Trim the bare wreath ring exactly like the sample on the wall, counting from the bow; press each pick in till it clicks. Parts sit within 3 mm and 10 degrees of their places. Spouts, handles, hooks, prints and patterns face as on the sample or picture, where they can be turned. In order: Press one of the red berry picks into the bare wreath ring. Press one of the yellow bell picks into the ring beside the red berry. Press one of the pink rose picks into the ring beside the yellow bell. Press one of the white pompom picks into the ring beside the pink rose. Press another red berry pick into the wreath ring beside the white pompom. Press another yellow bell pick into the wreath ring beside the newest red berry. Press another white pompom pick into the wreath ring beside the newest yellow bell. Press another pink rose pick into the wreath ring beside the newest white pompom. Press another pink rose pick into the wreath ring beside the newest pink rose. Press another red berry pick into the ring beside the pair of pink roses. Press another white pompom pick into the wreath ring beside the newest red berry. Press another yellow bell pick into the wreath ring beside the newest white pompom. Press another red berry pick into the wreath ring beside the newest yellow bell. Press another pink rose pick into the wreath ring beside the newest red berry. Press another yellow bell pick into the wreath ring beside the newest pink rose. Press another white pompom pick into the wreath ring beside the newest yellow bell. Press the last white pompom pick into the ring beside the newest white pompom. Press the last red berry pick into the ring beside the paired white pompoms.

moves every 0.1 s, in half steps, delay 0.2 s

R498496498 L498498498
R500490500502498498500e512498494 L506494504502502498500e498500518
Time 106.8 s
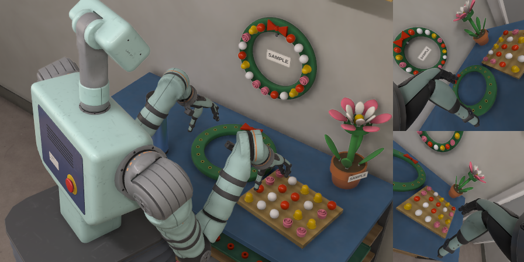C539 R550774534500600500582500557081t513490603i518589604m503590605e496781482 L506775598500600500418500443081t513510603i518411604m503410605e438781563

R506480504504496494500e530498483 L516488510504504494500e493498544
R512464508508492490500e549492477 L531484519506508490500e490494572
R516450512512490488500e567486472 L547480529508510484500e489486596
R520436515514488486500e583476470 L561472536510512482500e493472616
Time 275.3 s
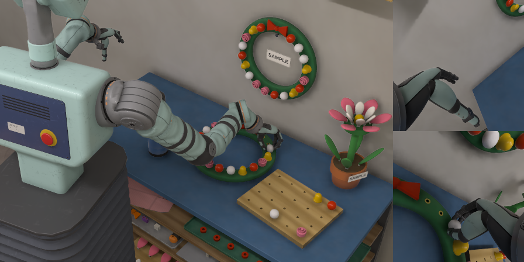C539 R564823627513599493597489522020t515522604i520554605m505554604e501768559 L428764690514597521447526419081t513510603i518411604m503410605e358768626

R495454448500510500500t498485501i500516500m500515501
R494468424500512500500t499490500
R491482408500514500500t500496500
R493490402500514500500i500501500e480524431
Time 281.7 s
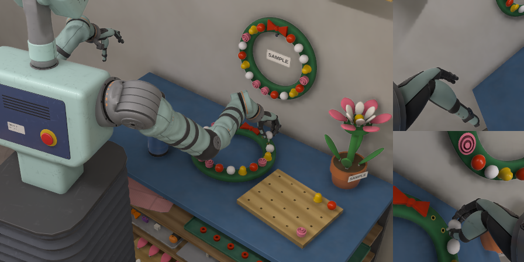C539 R563817637514599496590489543016t511524604i520553605m505553605e505765561 L428764690515597521447526419081t513510603i518411604m503410605e358768626

Rm499490496
hold
hold
R498500500
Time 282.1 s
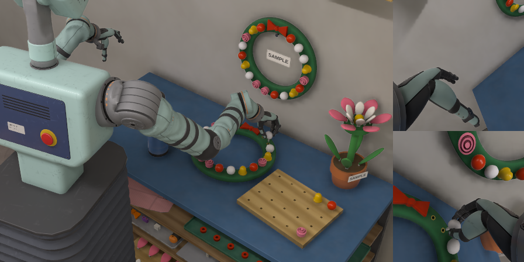C539 R563817636514599496590489543016t511524604i520553605m505553606e505765561 L428764689515597521447526419081t513510603i518411604m503410605e358768626

R496504500
R496506500
R498508498
R502506498
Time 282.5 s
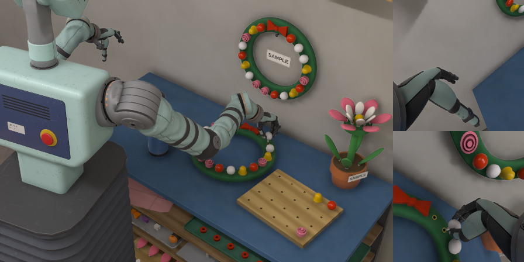C539 R563819637514599496590489543016t511524604i520553605m505553606e505765561 L428764689515597521447526419081t513510603i518411604m503410605e358768626

R502506498
R500506498t503516495i499492497
R498506498
hold
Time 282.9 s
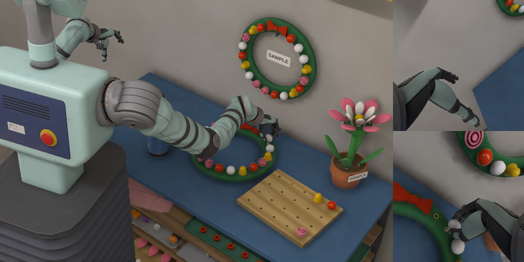C539 R563821637514599496590489543016t512524604i520553605m505553606e505764562 L428764689515597521447526419081t513510603i518411604m503410605e358768626

R498498500
Rt502515495i499493498m500491496
R498496498
Rt502518494i498491497m500490495
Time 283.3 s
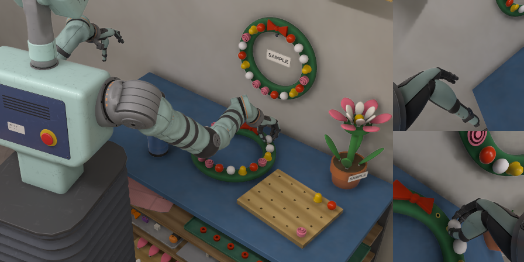C539 R563822637514599496590489543016t513524604i521552605m505552606e505764563 L428764689515597521447526419081t513510603i518411604m503410605e358768626

R498502498t503527489i497487495m499485493
R498506498t503529487i497486494m499484492
R498508498t503529487i498485494
R498506498
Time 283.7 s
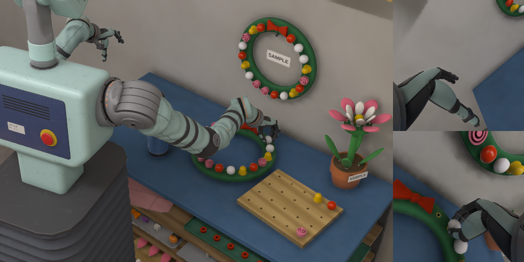C539 R563823637514599496590489543014t513525604i519552605m504551605e504764563 L428764689515597521447526419081t513510603i518411604m503410605e358768626

R498506498
R498510498t503531485i497484493m501483491
R498514500t504534482i496482492m500481490
R498516500t505538479i496480491m502480489
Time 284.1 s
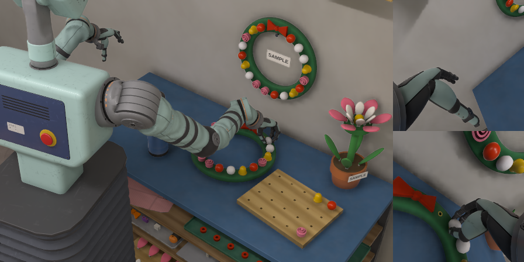C539 R563824636514599496590489543012t513526604i521551605m502551605e504764564 L427764689515597522447526419081t513510603i518411604m503410605e358768626

R500520498
R502500500
R500498498
hold
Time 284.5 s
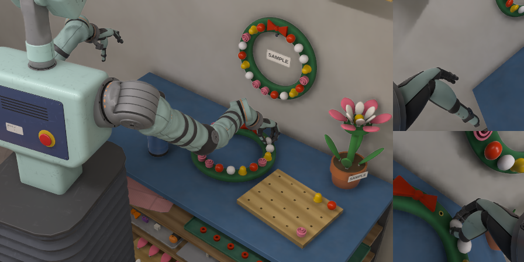C539 R563824637514599496590489543012t512527603i518551605m503551605e504763564 L427764689515597521447526419081t513510603i518411604m503410605e358768626

hold
hold
hold
Rt505532484i499484493m501484491
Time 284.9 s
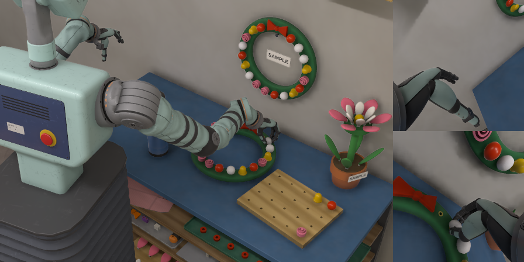C539 R563824637514599496590489543012t512526604i518551604m503550605e504764564 L427764689515597521447526419081t513510603i518411604m503410605e358768626

R498500498t502513496i500494498m501494497
R498498498t500499500i500501500m501500500
R500494498t500499500m501501500
R498482498t500499500i499501500m500501500
R498468494t500500499i499502500m500502500
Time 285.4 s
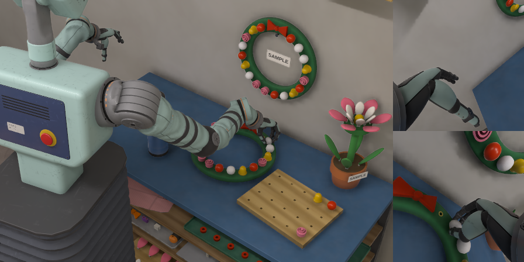C539 R563824637514599496590489543016t512524604i518553605m503552605e504764563 L428764690515597521447526419081t513510603i518411604m503410605e358768626

R497452478500502500500t500497499i500505500m501505499
R497448456500506500500t501490500i501511500m501511500
R498462428500508500500t501486500i502516500m502515500
R501476408500508500500t501488501m502513501
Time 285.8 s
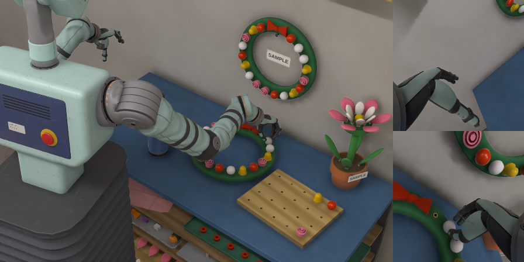C539 R563817634514599496590489542022t512521603i518556605m503555605e504767556 L428764690515597521447526419081t513510603i518411604m503410605e358768626

R507486398500508500500i501507500
R513492396500508500500m501504500e500514416
R521496397500508500500
R529498399500508500500
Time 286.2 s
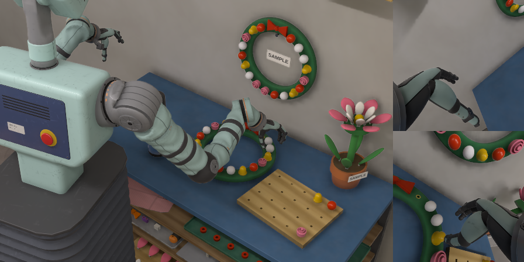C539 R564813614513599496592489536049t513508604i519570605m505570606e503773538 L428764689515597521447526419081t513510603i518411604m503410605e358768626

R537498403498508500500
R544498409498508500500
R552498413500508500500
R558498414500508500500
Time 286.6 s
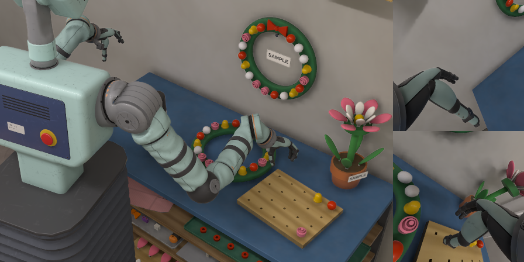C539 R572813592513599495594489531051t513507605i519570605m505571605e504772523 L428764689515597521447526419081t513510603i518411604m503410605e358768626

R564498420500508500500e527472463
R570498426500508498500e533470473
R576502432498508498500e534470489
R576508440498508500500e534470503
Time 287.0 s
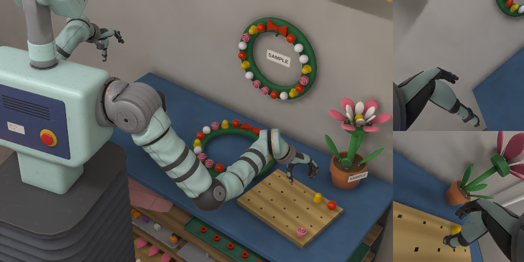C539 R588813572513599494596489525051t513507605i519570605m505571605e509766514 L428764689514597521447526419081t513510603i518411604m503410605e358768626

R565512452500508500500
R547516465500508498500
R527514481
R510512492
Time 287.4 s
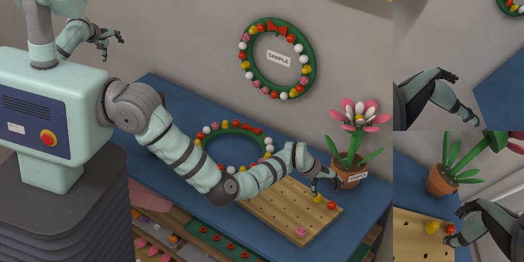C539 R601816562512599493598490519051t513507605i519570605m505571605e516761516 L428764689514597521447526419081t513510603i518411604m503410605e358768626

R502504498
hold
hold
R498510500t500503500i501497500m500497500
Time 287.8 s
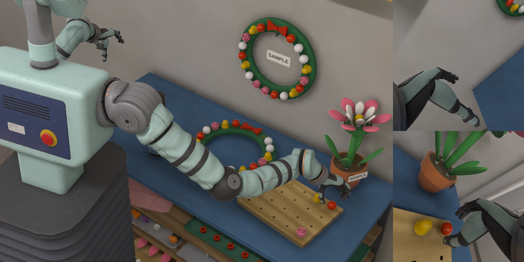C539 R604819560513599493598489518051t513507605i519570605m505571605e517761517 L428764689514597521447526419081t513510603i518411604m503410605e358768626

R498522498t500505500i501495500m500495500
R498522498t500505500i500495500m500495500
R496518500t500505500i500495500m500495500
R496510500t500504500i500495500m500495500
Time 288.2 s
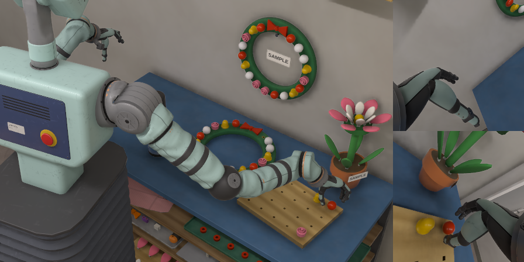C539 R604822560513599492598489518045t513510605i520567605m505568605e517761519 L428764689514597521447526419081t513510603i518411604m503410605e358768626

R498504500t500504500i500495500m500495500
Rt500504500i500496500m500495500
Rt500504500i500496500m500495500
Rt500504500i500496500m500495500
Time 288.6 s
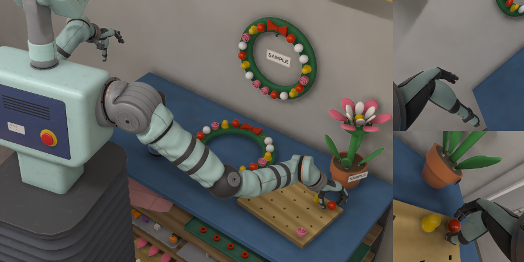C539 R604825560513599493598489518034t513515605i520561605m505562605e517761521 L428764689514597521447526419081t513510603i518411604m503410605e358768626

Rt500505500i500496500m500495500
Rt500505500i500496500m500495500
Rt500505500i500496500m500494500
R498492498t500502499i499500500m500499499
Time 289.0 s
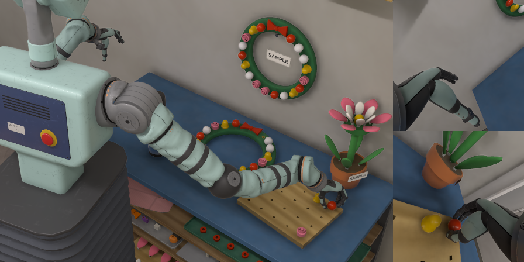C539 R604825560513599493598489518025t513519605i520557605m505556606e517761521 L428764689514597521447526419081t513510603i518411604m503410605e358768626

R498488498t500510498i499497499m500496498
R498478498t501519495i499493498m500492496
R494466500t502523492i499490497m499489495
R484450506500496500500i499490497
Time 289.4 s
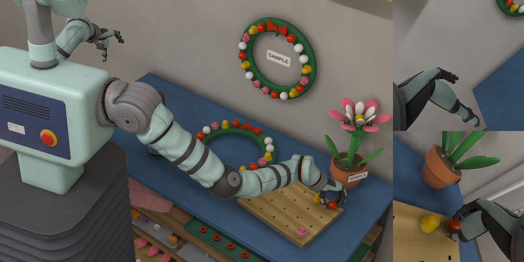C539 R604824560513599493598489518022t513521605i520556605m505555605e517761519 L428764689514597521447526419081t513510603i518411604m503410605e358768626

R472440517500492500500t501522493i498488497m499487495
R449448535500488500500t501521493
R427462552500488500500
R420476562500486500500e476520495
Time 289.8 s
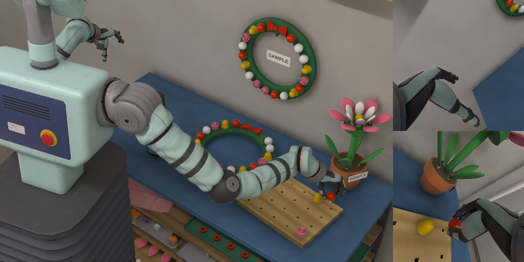C539 R598813564513599493596489524020t514523604i520556605m504555605e514762513 L428764689514597521447526419081t513510603i518411604m503410605e358768626

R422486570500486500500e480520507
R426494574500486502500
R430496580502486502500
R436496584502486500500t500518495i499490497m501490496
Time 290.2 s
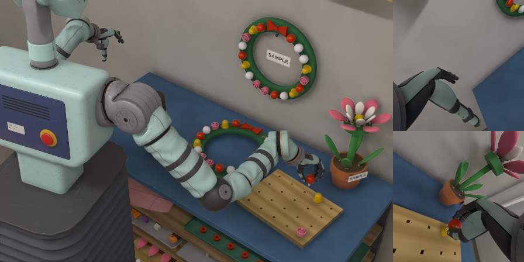C539 R582810579514599494594489534020t514523604i520555606m504555605e509767514 L428764689514597521447526419081t513510603i518411604m503410605e358768626

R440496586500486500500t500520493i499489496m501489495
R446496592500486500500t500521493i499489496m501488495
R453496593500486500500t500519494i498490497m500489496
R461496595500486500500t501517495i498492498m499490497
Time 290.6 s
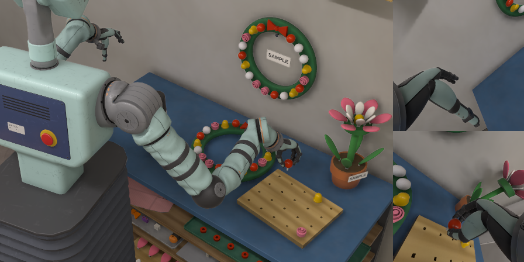C539 R570810596514599496590489542020t513522604i520555605m505555605e506771525 L428764689514597521447526419081t513510603i518411604m503410605e358768626

R467496597500486502500t501515496i498493498m499491497
R473496599502488502500t501517495i498491497m500490496e508486578
R479500599502488500500t501519494i498490497m500489495
R487504600502486500500t501522493i498489497m500488495
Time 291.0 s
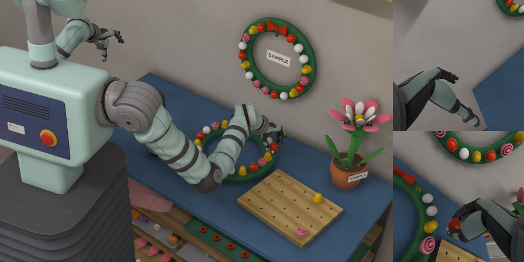C539 R562810618514599497585490551020t513522604i520555605m505555606e506770541 L428764689514597521447526419081t513510603i518411604m503410605e358768626

R491508598500486500500
R496514578500488500500
R499520554502488500500m500488495
R499520528
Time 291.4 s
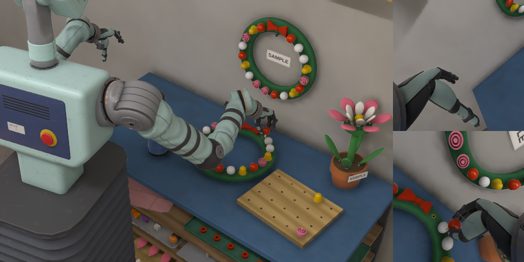C539 R560812640514599498580490559020t513522604i520555605m505555606e507764559 L428764690514597521447526419081t513510603i518411604m503410605e358768626

R498516508
R498506500t501518495i499491497m500490496
Rt500515496i499492498m500491497
hold
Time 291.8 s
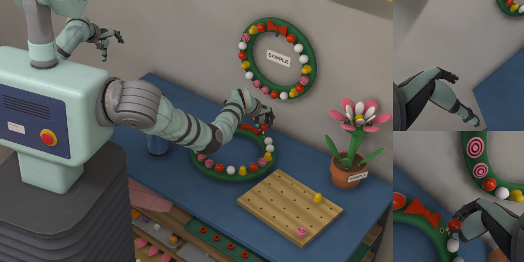C539 R560817646514599499578489562020t513522604i520555605m505555606e506762564 L428764689515597521447526419081t513510603i518411604m503410605e358768626

hold
hold
hold
hold
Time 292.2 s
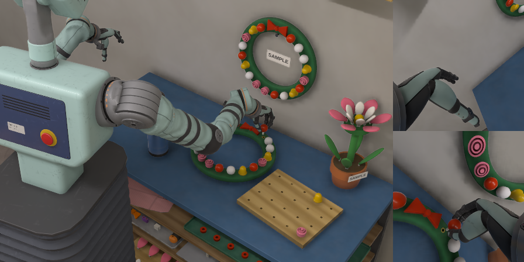C539 R560817646514599499577489562020t512522605i520554606m505555606e506762564 L428764690515597521447526419081t513510603i518411604m503410605e358768626

R500504498
R500510500
R498510500
R498506500
R502506500500498498500
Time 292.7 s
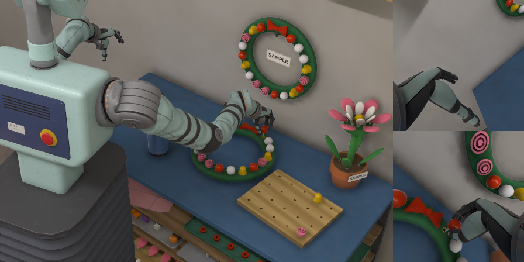C539 R560819646514599500578489562020t512522605i520554606m505555606e506762565 L428764690515597521447526419081t513510603i518411604m503410605e358768626

R502506498
R500506498500500500500
R498506498
R498502498
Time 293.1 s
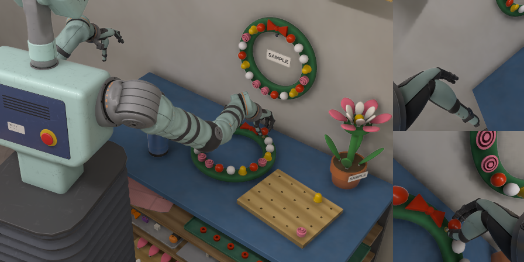C539 R560822646515599499577489563020t512522605i520554606m505555606e506761566 L428764689515597521447526419081t513510603i518411604m503410605e358768626

hold
hold
R498498498t502519494i498491496m500490495
R498502498t503528489i498486495m500485493
R498506498t504530488i498485494m500485492
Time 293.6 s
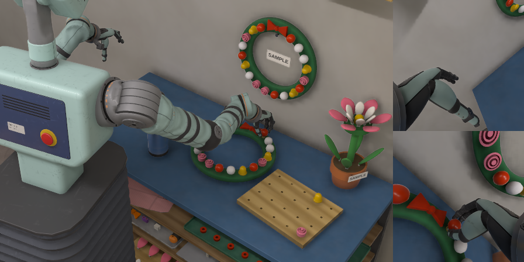C539 R560822646515599499577489563020t513522605i520554605m505554606e506761566 L428764689515597521447526419081t513510603i518411604m503410605e358768626

R498506498m500485493
R498506498
R498510498t504534485i496484494m499484492
R498510500t503532486i496485495m499485493
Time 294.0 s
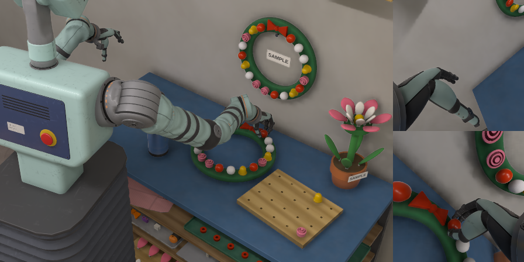C539 R560824646515599499577489563019t513522605i521553605m505554605e505761567 L427764689515597521447526419081t513510603i518411604m503410605e358768626

R498514498t504536483i496484494m499483492
R500518498t506539479i497482492m500481490
R500522498t506540478i497480491m500480490
R500526498i497482492
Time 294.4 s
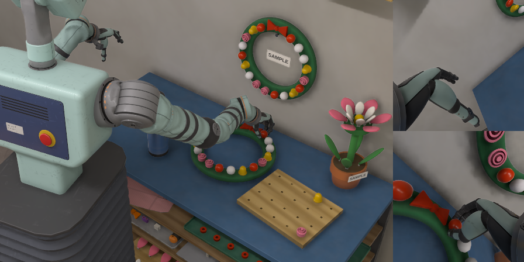C539 R560825646515599500577488563018t512522604i520553605m502553604e505760569 L427764689515597522447526419081t513510603i518411604m503410605e358768626

R504500498m505483492
hold
R504502498
hold
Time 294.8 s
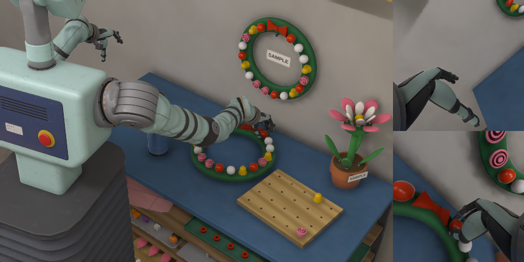C539 R560825646515599499577489563018t512522604i517552604m500551604e505760569 L427764690515597521447526419081t513510603i518411604m503410605e358768626

hold
hold
R502500496t502525491i500489496m504490496
R500498496t499502500i500499500m501499500
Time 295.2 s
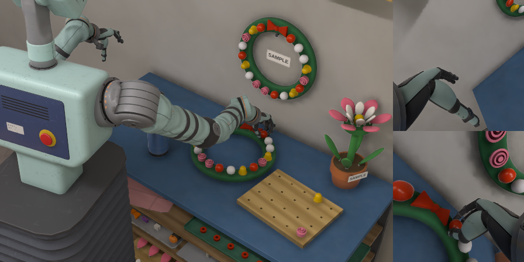C539 R560825646515599499577489563017t514522604i517553604m499551604e505760568 L427764689515597521447526419081t513510603i518411604m503410605e358768626

Rt499499500i500501500m499501500
R500494498t499499500m499501500
R500482496t499499500i499501500m499502500
R500466496t499498499i499502500m499503500
